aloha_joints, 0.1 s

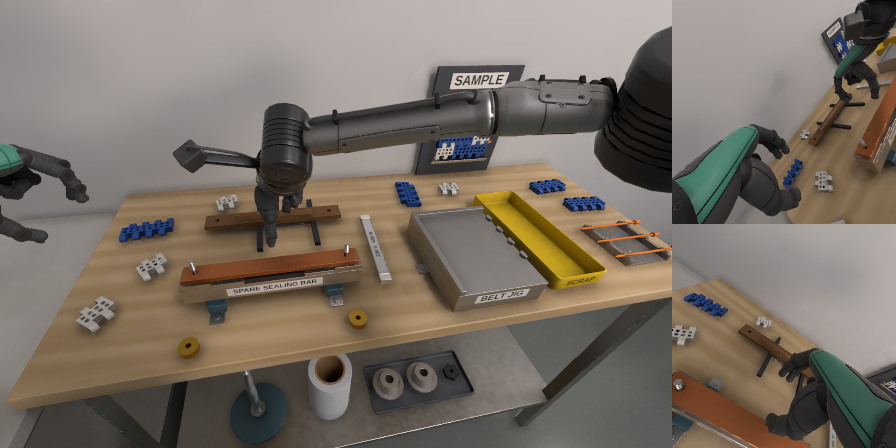R joints 116 25 -110 98 68 -62 85, 562 2 966, 0 9 -100, 100 -1 0, 54, tips 15 12 124, 24 81 125, 6 81 125, -10 40 66, -21 40 59. L joints 132 85 -119 116 94 -36 1, 533 272 1047, 30 -18 -94, -81 47 -35, 50, tips 15 -14 124, 24 -79 125, 6 -80 126, -10 -40 66, -21 -39 59. Torso joints 236. Base. Head -12 31. Camera 147 -18 1298, 76 -17 -63, -20 -98 3
[2.299, 1.478, -2.069, 2.025, 1.644, -0.628, 0.018, 0.52, 0.015, -0.014, 0.124, 0.024, -0.079, 0.125, 0.006, -0.080, 0.126, -0.010, -0.040, 0.066, -0.021, -0.039, 0.059, 2.028, 0.431, -1.925, 1.715, 1.184, -1.082, 1.479, 0.56, 0.015, 0.012, 0.124, 0.024, 0.081, 0.125, 0.006, 0.081, 0.125, -0.010, 0.040, 0.066, -0.021, 0.040, 0.059, 0.236, 0.000, 0.000, 0.000, -0.202, 0.549]

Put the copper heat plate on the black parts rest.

[2.300, 1.478, -2.069, 2.025, 1.642, -0.629, 0.019, 0.52, 0.015, -0.014, 0.124, 0.024, -0.079, 0.125, 0.006, -0.080, 0.125, -0.010, -0.040, 0.065, -0.021, -0.039, 0.059, 2.026, 0.463, -1.932, 1.849, 1.131, -1.124, 1.581, 0.56, 0.015, 0.013, 0.124, 0.024, 0.081, 0.125, 0.006, 0.081, 0.125, -0.010, 0.040, 0.066, -0.021, 0.039, 0.060, 0.236, 0.000, 0.000, 0.000, -0.201, 0.549]
